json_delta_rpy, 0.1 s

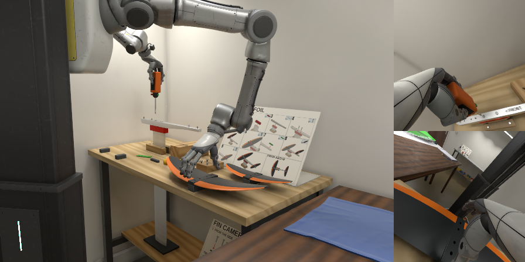R 215 -429 55, -3 3 -100, -77 64 4, 104, tips 6 -29 124, 25 130 123, 6 131 123, -11 131 119. L 742 -107 370, -3 1 -100, -91 42 3, 36, tips 14 -25 134, 26 -76 135, 7 -77 136, -11 -67 130. Base. Camera -829 -554 391, 97 14 -17, 15 -99 0

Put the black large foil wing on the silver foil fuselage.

{"right": {"position": {"x": -0.2, "y": 0.1, "z": -5.8}}, "left": {"grip": 0.20}}
